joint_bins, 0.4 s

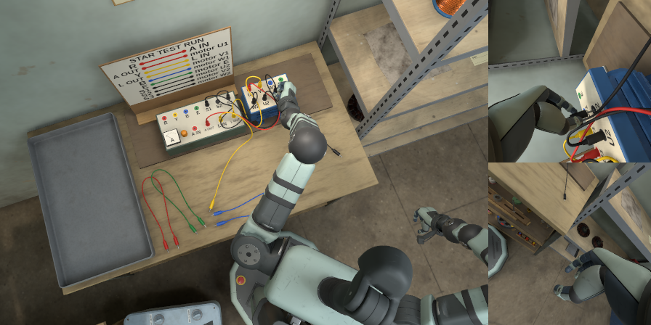R joints 143 36 6 129 18 1 -54, 382 -257 971, -29 -16 -94, 80 49 -33, 17, tips 12 19 104, 13 60 105, 6 36 62, -8 34 55. L joints 124 -4 -9 100 22 25 -20, 597 366 1012, 15 68 -72, -99 15 -7, 2, tips 13 -29 105, 14 -49 106, 6 -38 52, -8 -36 47. Torso joints 814. Base. Camera 39 218 2268, 21 11 -97, 44 -90 0

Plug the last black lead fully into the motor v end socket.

128 128 128 128 128 128 128 52 128 128 128 128 128 128 128 128 128 128 128 128 130 132 124 133 123 133 125 0 128 128 128 128 128 128 128 128 128 128 128 128 128 128 128 128
